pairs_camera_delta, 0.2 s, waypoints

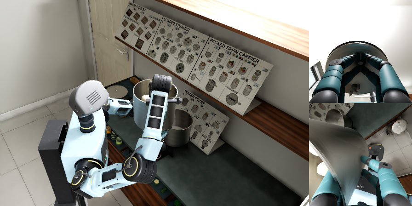R 13 55 1072, -6 56 83, 6 83 -55, 0, tips 18 -7 129, 19 7 131, -19 8 131, -19 -5 130. L 30 73 1260, 4 -79 -61, -65 -48 58, 0, tips 19 7 130, 19 -7 131, -19 -7 130, -19 7 130. Base. Camera 1317, 5 -78 -62

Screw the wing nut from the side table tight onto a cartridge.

R: position x=-1 y=-3 z=-3 rotation rx=+2.0 ry=-0.1 rz=+0.2 thumb thumb_x=+0 thumb_y=+25 thumb_z=-17 index index_x=+0 index_y=-41 index_z=-35 middle middle_x=+0 middle_y=-41 middle_z=-34 ring ring_x=+0 ring_y=+38 ring_z=-33 | L: position x=-2 y=+5 z=+4 rotation rx=+0.0 ry=-0.9 rz=-0.7 grip=+1 thumb thumb_x=+0 thumb_y=-14 thumb_z=-7 index index_x=+0 index_y=+21 index_z=-12 middle middle_x=+0 middle_y=+22 middle_z=-13 ring ring_x=+0 ring_y=-21 ring_z=-12 | base forward=+0 left=+0 turn_left=+0.0
